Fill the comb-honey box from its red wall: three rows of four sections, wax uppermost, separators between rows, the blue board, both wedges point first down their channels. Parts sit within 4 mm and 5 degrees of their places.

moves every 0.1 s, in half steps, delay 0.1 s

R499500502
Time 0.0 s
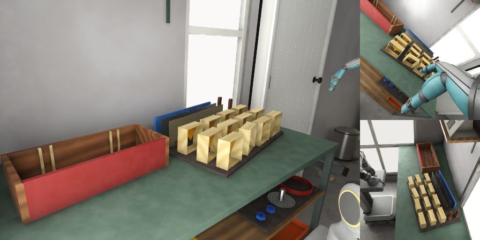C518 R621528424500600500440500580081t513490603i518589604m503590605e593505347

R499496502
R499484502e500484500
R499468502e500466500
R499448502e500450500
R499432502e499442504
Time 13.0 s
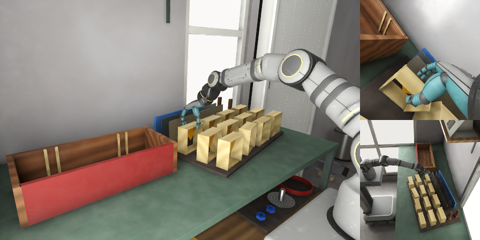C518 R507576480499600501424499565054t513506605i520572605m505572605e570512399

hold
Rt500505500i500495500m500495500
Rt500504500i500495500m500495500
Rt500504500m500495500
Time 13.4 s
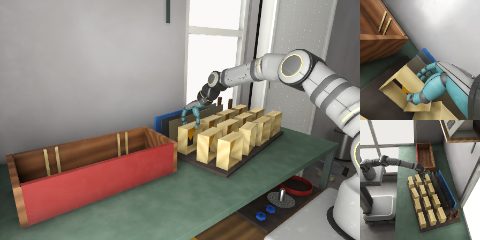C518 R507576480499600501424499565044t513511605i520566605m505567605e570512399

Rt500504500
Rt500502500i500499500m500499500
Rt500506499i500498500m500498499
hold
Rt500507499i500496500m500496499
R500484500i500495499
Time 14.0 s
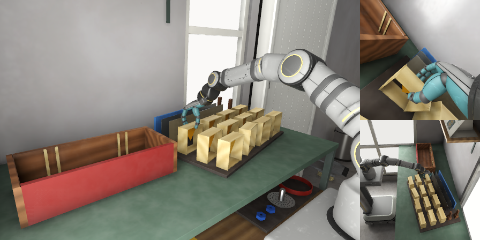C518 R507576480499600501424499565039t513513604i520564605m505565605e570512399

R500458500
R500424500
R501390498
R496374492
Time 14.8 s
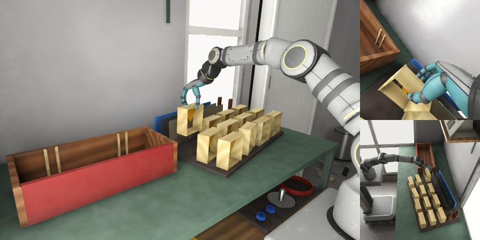C518 R506553477499600501424499565038t513513604i520563605m505564605e569506395

R425466394500508500500
R417484383500508500500
R412494377498508499500t501508499i499497500
R411498375498508499500
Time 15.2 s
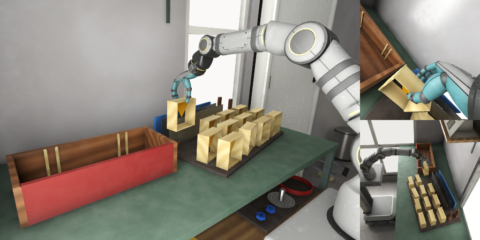C518 R494546461499600501427499568038t513513604i520563605m505564605e565495383

R411500375498510499500
R409498373500510500500
R409498373500510500500
R409498373500508500500
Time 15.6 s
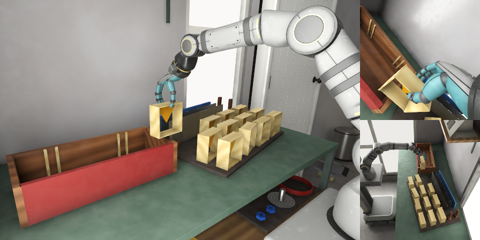C518 R480546442500600501430499572038t513513604i520564605m505564605e559491373

R411500375500508500500
R411500375500508500500
R410500376500510500500e455512460
R412498377499510502500
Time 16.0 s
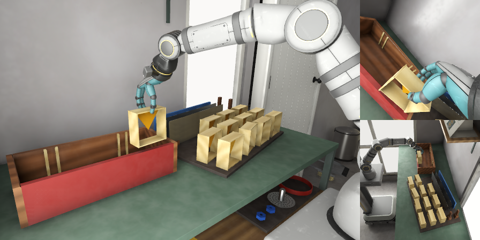C518 R468546425500600501433499574038t513513604i520564605m505564605e555490367

R414498381497510501500
R423498392499508502500
R437500411500506500500
R456500436500504500500
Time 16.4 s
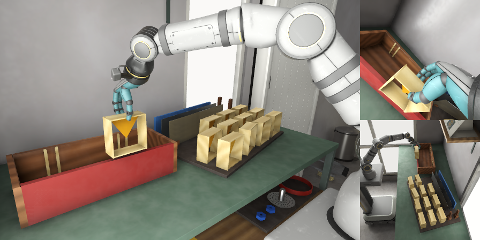C518 R455546407500600500437500578038t513513604i520564605m505564605e547494362

R474498463
hold
hold
hold
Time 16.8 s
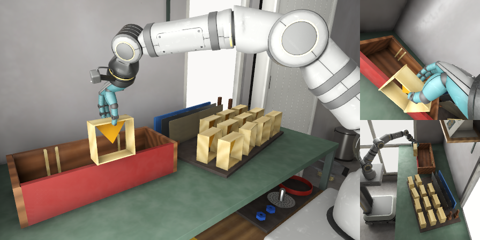C518 R449546399500600500438500579038t513513604i520564605m505564605e543496359

hold
hold
hold
R502500504
R504500505
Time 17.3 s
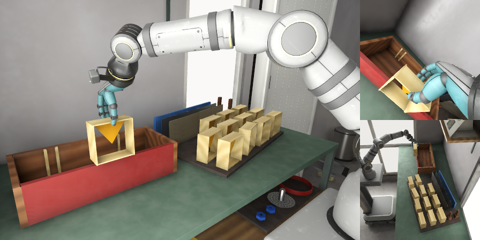C518 R449546399500600500438500579038t513513604i520564605m505564605e543496359

hold
hold
R503498502
hold
hold
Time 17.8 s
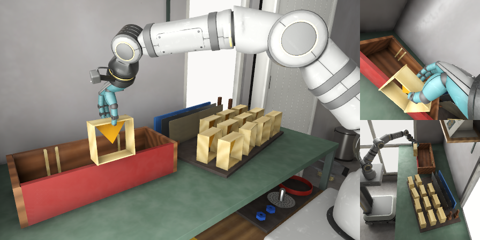C518 R449546399500600500438500579038t513513604i520564605m505564605e543496359

B500501500
R502498501 B503508500
B509521501
B515536502
B520547503
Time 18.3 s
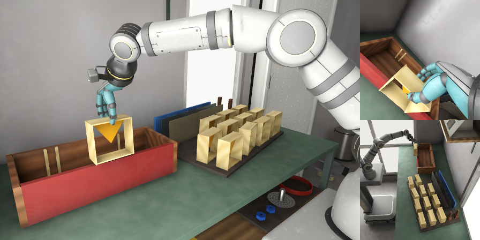C518 R447546399500600500438500579038t513513604i520564605m505564605e540496358

B522553503
B522554503
B520549502
B517540502
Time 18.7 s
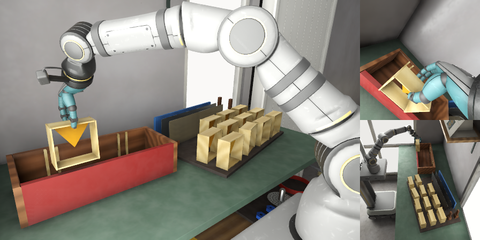C518 R424546391500600500438500578038t513513604i520564605m505564605e518496352

B511526501
hold
hold
hold
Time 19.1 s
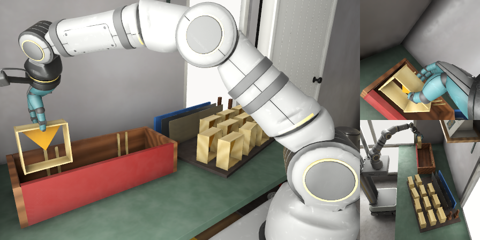C518 R411547388500600500437500578038t513513604i520564605m505564605e506496348

hold
hold
hold
hold
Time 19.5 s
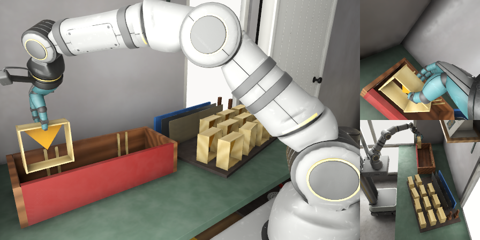C518 R412546388500600500437500578038t513513604i520564605m505564605e506496348

R498506503501502503500
R495516504501502506500
R495536504
R496554502499502504500
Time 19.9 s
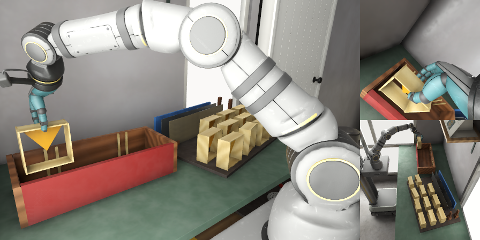C518 R411547388499600501438499578038t513513604i520564605m505564605e506496348

R495572497
R494586491
R493592488
R493592488
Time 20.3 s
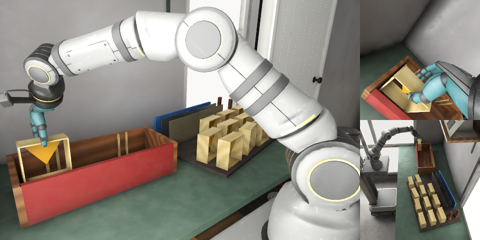C518 R410558387497600500439498579038t513513604i520564605m505564605e505498348

R497584491
R500574493
R503558495
R504546498
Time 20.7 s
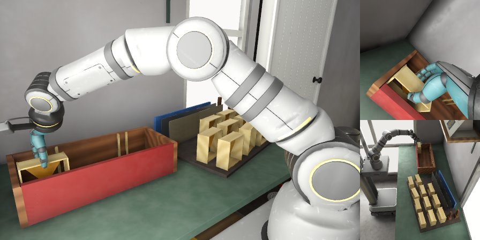C518 R409571386497600500439498579038t513513604i520564605m505564605e502501347

R503530499
hold
hold
hold
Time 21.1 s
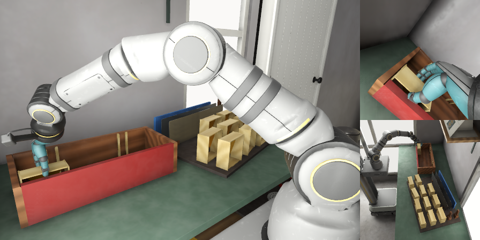C518 R409575385497600500439498579038t513513604i520564605m505564605e500502347

hold
R502502501t500503500i500498500m500498500
R502500501t500499500i500499500m500499500
Ri500501500m500501500
R502496501t500498500i500502500m500502500
R502484501t500498500i500503500m500503500
R503472502t500496500i500503500m500503500
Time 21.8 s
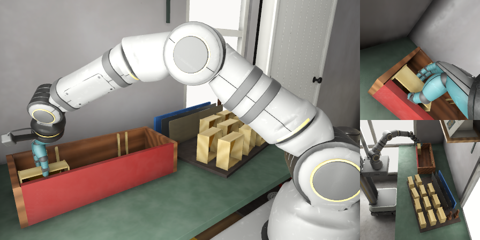C518 R409575385497600500439498579042t513512604i520566606m505566606e500502347

R510462507t500495500i500505500m500505500
R520462513500498500500
R541472528500496500500
R565484544
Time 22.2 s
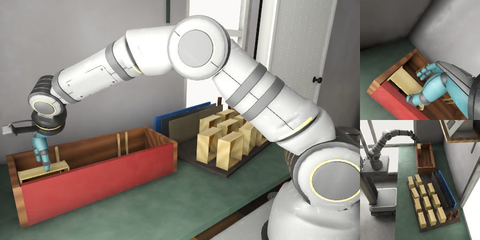C518 R411571386497600500438498579051t513507604i520571606m505571606e502500347

R591492559500494500500
R609496571500494500500
R620498579500492500500
R625498582500492500500
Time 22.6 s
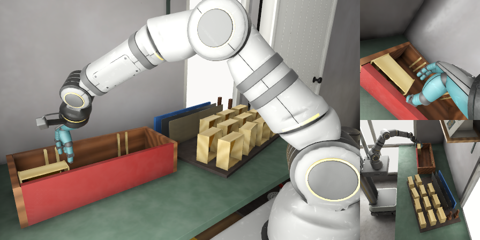C518 R423569395497600500436498577052t513507604i520571606m505571606e510493349

R629500585501492498500
R628500582501492498500
R629500585501492498500
R627500584498492499500
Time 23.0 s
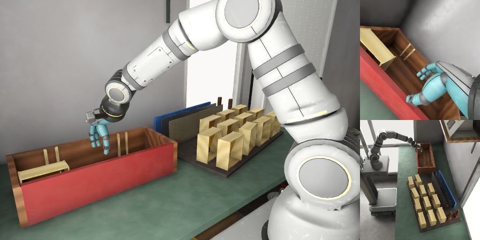C518 R442569407497600501433498574052t513507604i520571606m505571606e521487353

R629498585498492499500
R629498585500492500500
R629498585501492498500
R629500585501492498500
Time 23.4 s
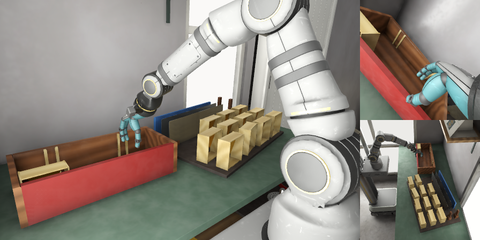C518 R461569419497600500430498571052t513507604i520571606m505571606e533484358

R629498585501492498500
R629500585500492500500
R630498586500492500500
R630498586500492500500e592524543
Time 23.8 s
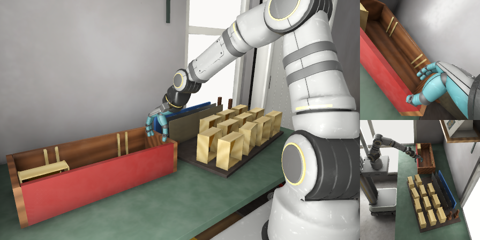C518 R482569433498600500426498568052t513507604i520571606m505571606e548484365

R630498586501492498500
R630498586501492498500
R630500586501492498500
R629500585500492500500
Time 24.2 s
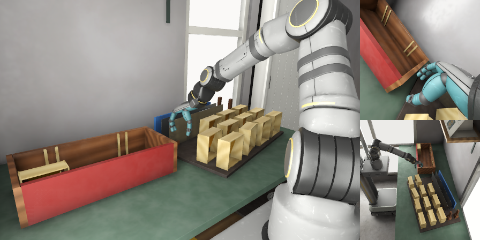C518 R499569445499600501424499565052t513507604i520571606m505571606e558487370

R624500581500492500500
R617500577500492500500
R599500564
R579500551
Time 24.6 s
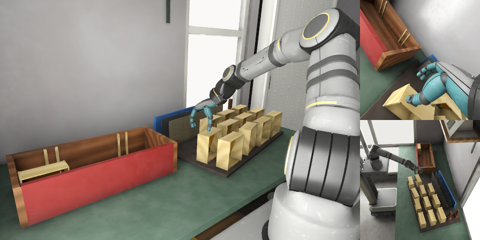C518 R517569457499600500421499561052t513507604i520571606m505571606e568494375

R551500532501498498500
hold
hold
hold
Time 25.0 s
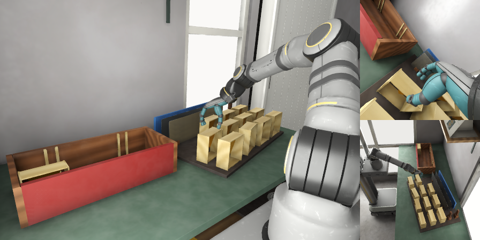C518 R525569462499600501420499560052t513507604i520571606m505571606e572498378

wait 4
R496500499
hold
hold
hold
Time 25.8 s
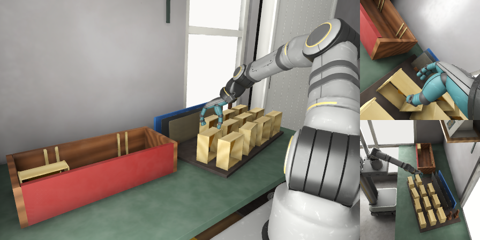C518 R525569462499600501420499560052t513507604i520571606m505571606e572498378

hold
R500514500i500501500m500501500
R500528500
R500538500i500501500
R500538500
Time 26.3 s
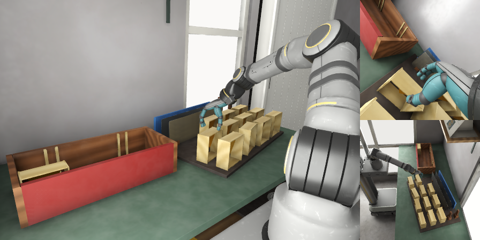C518 R525571462499600501420499560053t513507604i520572606m505572606e572499378

R498528499499498502500
hold
hold
R500502500500500500500
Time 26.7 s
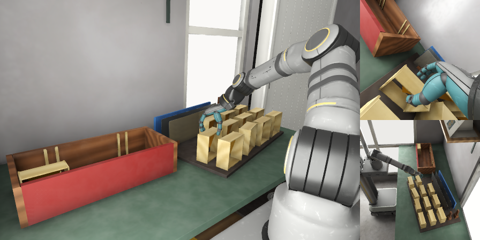C518 R525576462499600501420499560053t513507604i520572606m505572606e573501380

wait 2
Rt500504501i500498500m500497500
Rt500506501i500496500m500495500
Rt500505500m500495500
Rt500504500i500496500m500495500
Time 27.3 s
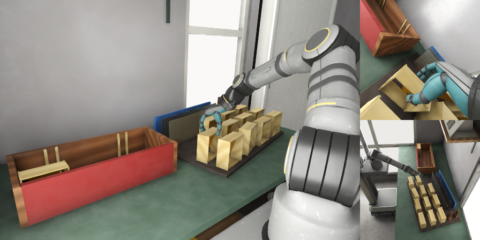C518 R525576462499600501420499560048t513509605i520570606m505570606e573501380

Rt500503500i500495500m500495500
Rt499503500i500495500
Rt500503499i500499499m500498499
Rt500507499i500499500m500497499
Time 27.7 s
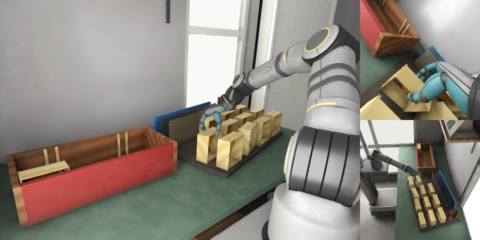C518 R525576462499600501420499560040t513513605i520565606m505565606e573501380

hold
Rt500507499i500497500m500496499
R499494502i500496499m500495499
R499472502
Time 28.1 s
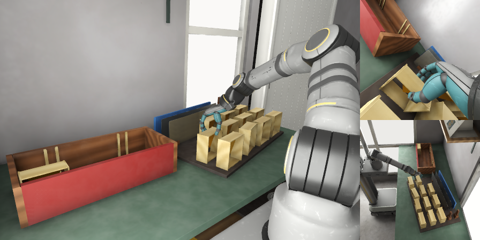C518 R525576462499600501420499560039t513514604i520566606m505565605e573501380

R499444502
R498408499
R497382498
R487372491500502500500
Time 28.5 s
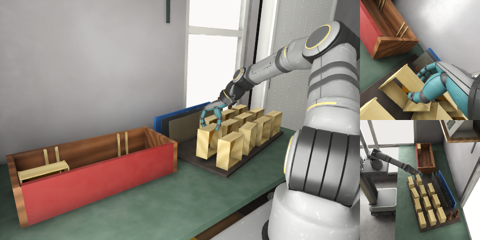C518 R525570462499600501420499560038t513513604i520564605m506564605e572498378

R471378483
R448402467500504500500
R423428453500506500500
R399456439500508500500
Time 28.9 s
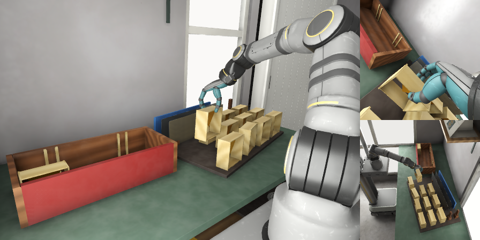C518 R521550459499600501421498561038t513513604i520564605m506564605e567490371

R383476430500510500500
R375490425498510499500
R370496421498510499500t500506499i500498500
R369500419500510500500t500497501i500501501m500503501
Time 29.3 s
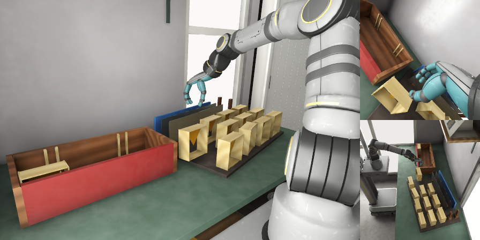C518 R506546450499600501423499564030t513519604i520562605m505561604e561485365

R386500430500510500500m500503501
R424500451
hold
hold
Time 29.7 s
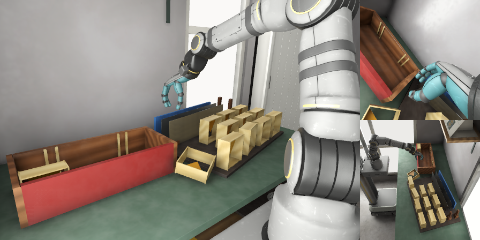C518 R488546439500600501427499568034t513517605i520563606m505563605e552482360

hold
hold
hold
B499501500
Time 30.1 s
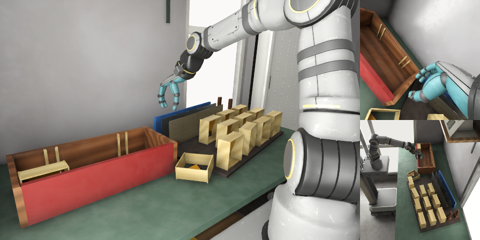C518 R487546438499600501427499568035t513516605i520563606m505563605e552481359

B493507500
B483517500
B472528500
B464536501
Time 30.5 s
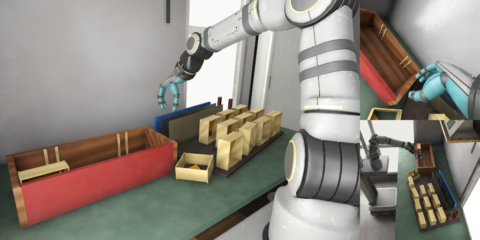C518 R486546435499600500427499568035t513516605i520563606m505563605e551482355

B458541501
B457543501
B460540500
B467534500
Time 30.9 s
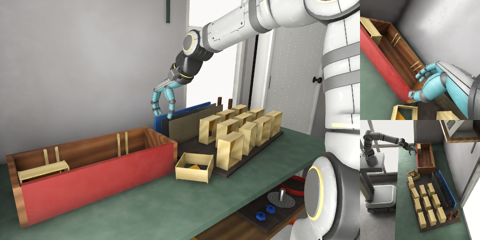C518 R483546411499600501427499568035t513516605i520563606m505563605e548481333

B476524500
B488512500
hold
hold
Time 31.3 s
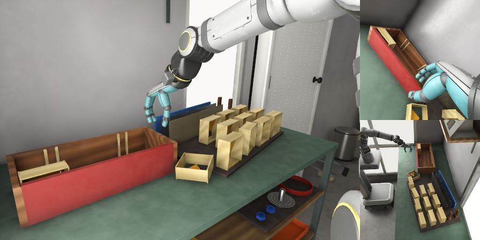C518 R481546396499600501427499568035t513516605i520563606m505563605e546482318

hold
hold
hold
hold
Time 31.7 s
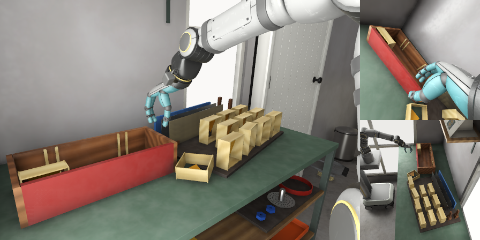C518 R481546397499600501427499568035t513516605i520563606m505563605e546481319

R513510506505496496500t500502500i500498500m500499500
R525520512513492492500i500499500
R544536520521488487500t500506499i500497499m500497499
R559546528528484483500t500502500i500497500m500498500
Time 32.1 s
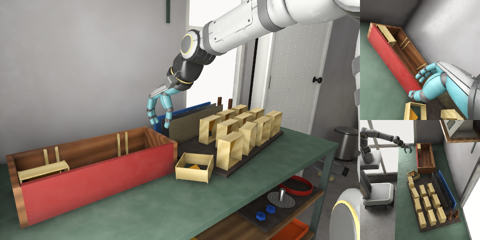C518 R483548398501600504425498567032t513518605i520562606m505562605e547481318

R569556530532482478500t500502500i500498500m500499500
R575562532535480478500t500506499i500497500m500497500
R577564533536478476500t500499500i500499500m500499500
R579566534537478477500t500504499i500497499m500497499
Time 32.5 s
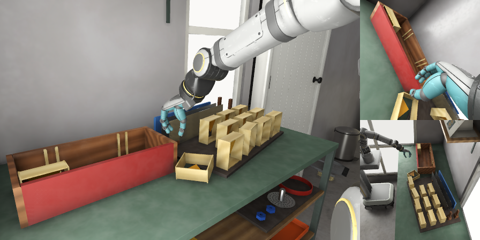C518 R494556403510597521419496559024t513522604i520559605m505559605e549481318

R579564534538478475500t500498500i500499500m500499500
R579566534538478475500t500503500i500498500m500499500
R579566534538478475500t500507499i499497500m500497500
R577570535536478476500t501512497i499494499m500494498
